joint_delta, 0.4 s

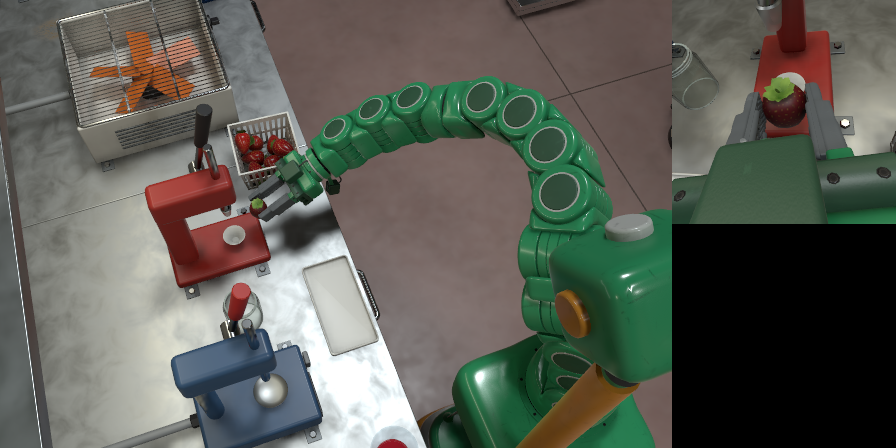R joints -46 10 34 22 16 16 -112, 561 451 989, -15 90 -41, 99 16 0, 38. Camera -188 521 2214, 47 -14 -87, -32 -95 -2

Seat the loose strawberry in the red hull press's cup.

R484519449503676493412498
